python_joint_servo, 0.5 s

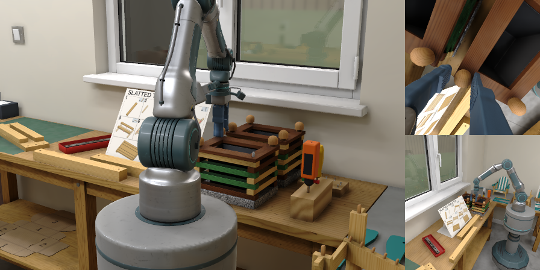R joints 1 26 103 0 50 -86, 564 -12 186, 0 1 -100, -100 10 0, 43. Torso joints 133. Base. Camera -1107 -351 647, 94 22 -27, 23 -97 0
arm.servo_j([0.026, 0.462, 1.800, 0.008, 0.875, -1.505])
arm.gripper.move(0.043)
torso.move(0.133)
base.move(0.000, 0.000, 0.000)

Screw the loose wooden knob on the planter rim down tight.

arm.servo_j([0.054, 0.491, 1.752, 0.002, 0.904, -2.677])
